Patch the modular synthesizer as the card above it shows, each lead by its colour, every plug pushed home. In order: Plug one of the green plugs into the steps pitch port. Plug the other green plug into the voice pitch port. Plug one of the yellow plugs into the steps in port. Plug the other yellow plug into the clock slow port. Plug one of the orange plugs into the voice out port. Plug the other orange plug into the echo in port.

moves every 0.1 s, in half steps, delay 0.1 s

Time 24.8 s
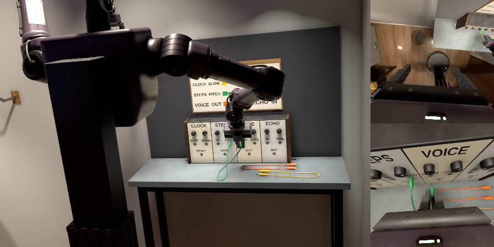C514 R544638661514584552596501473010e555555555 L419520660500600500596500473110e370457600

hold
hold
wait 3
R496498499
hold
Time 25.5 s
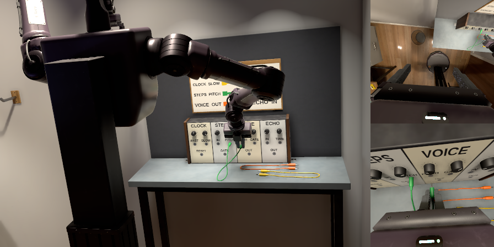C514 R543638661514584552596501473010e555555555 L419520660500600500596500473110e370457600

hold
hold
R500496510501500498500
R503496520
R503498520
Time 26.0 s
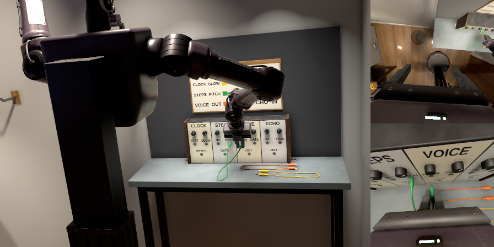C514 R543638662514584553596500473010e555555555 L419520660500600500596500473110e370457600

R502498514
R502498511e494500518
R502496511501500498500e494498518
R501496516
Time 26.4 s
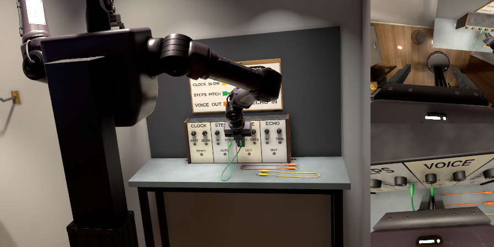C514 R544638666514584553596500473010e554556559 L419520660500600500596500473110e370457600

R502496521
R504494525503500500500
R505494528506500499500
R504494522
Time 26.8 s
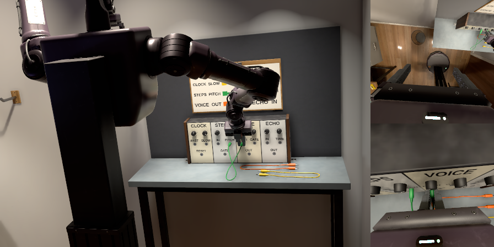C514 R545638669515584552596500473010e552556562 L419520660500600500596500473110e369457600

hold
hold
R501494508506500499500
R497496498503500500511
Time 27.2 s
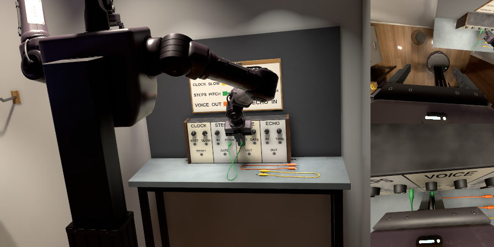C514 R545638669515584552596499474010e552556563 L419520659500600500596500473110e370457600

R496496495
hold
hold
hold
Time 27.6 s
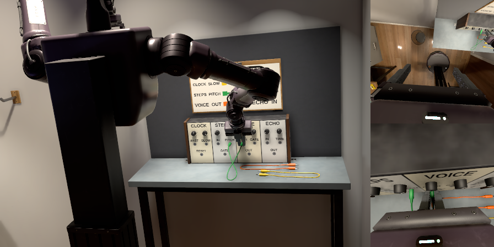C514 R545638669515584553596499474013e553556561 L419520661500600500596500473110e370457600

R497498498500500500500
R498496496
R495484489
R494472481500498500500
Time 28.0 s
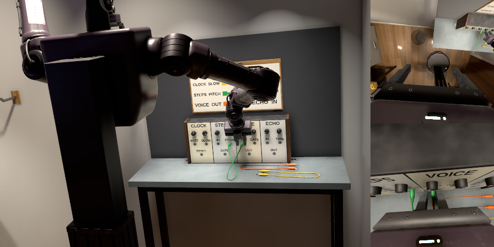C514 R545638669515584553596500474021e553556561 L419520660500600500596500473110e369457600

R495470479500490500500
R498474479502478501500
R503476472500470500500
R507476466500464500500
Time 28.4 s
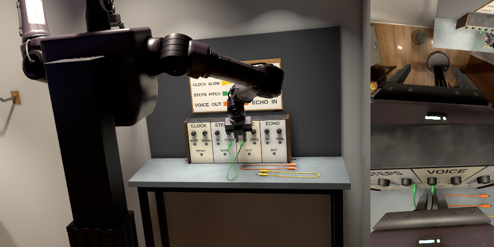C514 R544632665510583554598500482021e556552556 L419520660500600500596500473110e369457600

R511480464500462500500
R515488462500464500507
R515494462499464502500
R518498461500462500500
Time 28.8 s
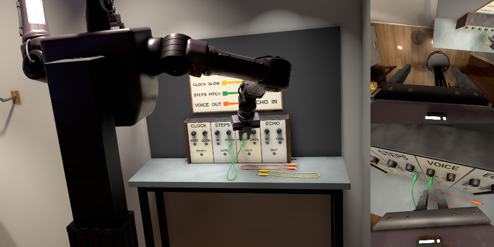C514 R547629657495583555600500510021e560546548 L419520660500600500596500473110e369457600

R520504462500462500500
R520508462500464500500
R519510464500464500500
R517514463500464500500
